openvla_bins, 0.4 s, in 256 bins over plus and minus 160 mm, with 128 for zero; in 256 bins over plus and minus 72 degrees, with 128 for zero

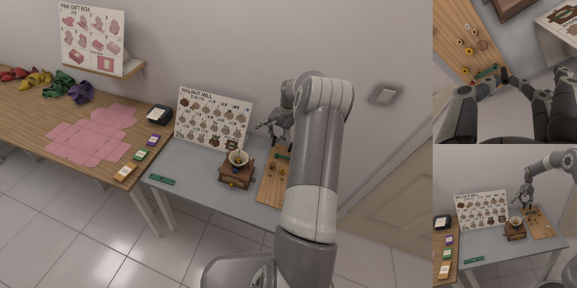R 297 -37 1031, -2 63 77, -59 -63 50, 12, tips 0 -19 175, 30 105 172, 0 17 178, -30 102 174. Base. Camera 900, 0 -67 -74

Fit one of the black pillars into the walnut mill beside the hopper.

82 134 65 128 156 159 0 128 128 128 128 125 129 128 128 128 128 128 128 128 128 128
